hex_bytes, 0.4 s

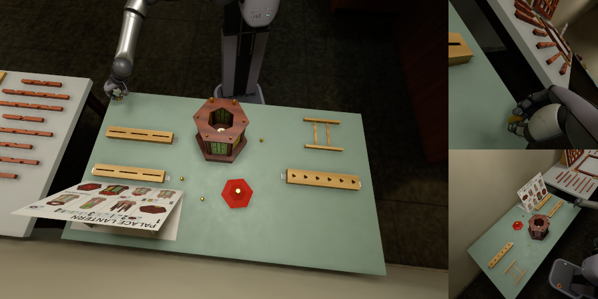R -488 805 568, 0 100 0, -100 0 -6, 8, tips 13 29 105, 20 50 105, 5 50 106, -9 34 50. Base. Camera 865, 1 93 36, 100 -1 0

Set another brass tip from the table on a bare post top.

9B4406638800800800FFF8058287F07F27DF7FE7FA7E27EC80080D7E6800800800
